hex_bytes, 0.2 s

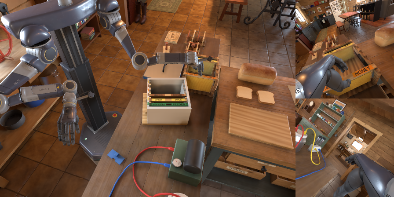R -347 772 440, 8 82 -57, 12 -57 -81, 96, tips 15 -12 123, 21 106 124, 4 106 125, -13 107 122, -28 104 102. L 358 874 993, 33 94 -7, -27 2 -96, 28, tips 15 -26 124, 24 -68 126, 6 -69 126, -10 -40 66, -21 -39 59. Base. Camera 1065, -1 76 65, 100 1 0

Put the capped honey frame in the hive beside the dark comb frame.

8008008008008008000008008008008008008008008008008008008008008008007F67F5819800800800B5D800800800800800800800800800800800800800800800800800800
